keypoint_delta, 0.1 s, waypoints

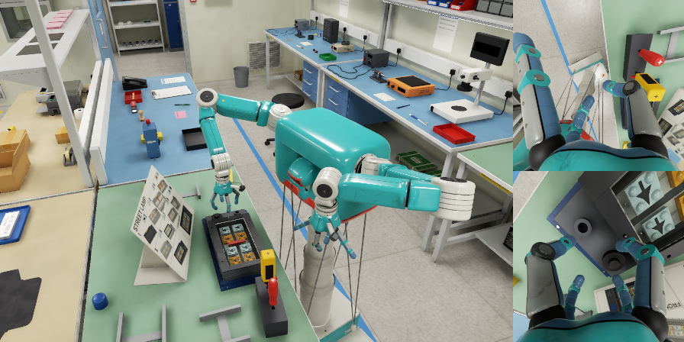R -160 972 1291, 1 100 -1, -92 1 -38, 77, tips 0 -49 123, 40 0 123, 0 41 124, -42 0 124. L 174 760 810, 1 100 1, -63 1 -78, 22, tips 0 18 123, 95 0 110, 0 -18 124, -96 0 108. Base. Camera 1071, -1 53 85, 100 3 0

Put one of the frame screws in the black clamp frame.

R477502584481501469517501530t500513500i485500500m500484500r516500500 L501500500496500497501500504t500499500i502500498m500500500r501500500 B500500500
